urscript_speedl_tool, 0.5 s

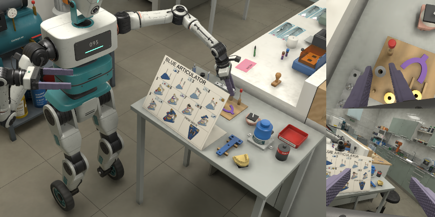R -325 971 1321, 99 7 11, 12 -23 -97, 128. L 437 1314 1738, 40 91 -10, -23 0 -97, 36. Base. Camera 2218, 3 64 77, 100 -5 0

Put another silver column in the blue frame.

speedl(in_tool([0.000, 0.000, 0.000, 0.00, 0.00, 0.00]), a=5) # right
rq_move(0) # right
speedl(in_tool([-0.003, 0.000, 0.006, 0.00, 0.00, 0.00]), a=5) # left
rq_move(254) # left
set_base([0.000, 0.000, 0.000])
